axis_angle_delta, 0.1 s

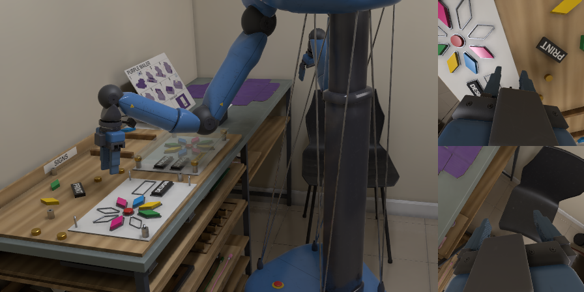R 442 -468 972, 41 -28 -87, -29 -94 17, 94. L 227 735 928, 1 15 -99, 100 4 2, 41. Base. Camera -1140 1405 1533, 73 -59 -35, -65 -76 -5

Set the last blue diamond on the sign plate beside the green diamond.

right position: 0.0 -0.1 -0.1; rotation: 0.98 -0.07 0.20 0.1
left position: 0.0 -0.1 0.1; rotation: 0.72 0.66 -0.22 0.1
base: -0.5 -0.3 -4.3
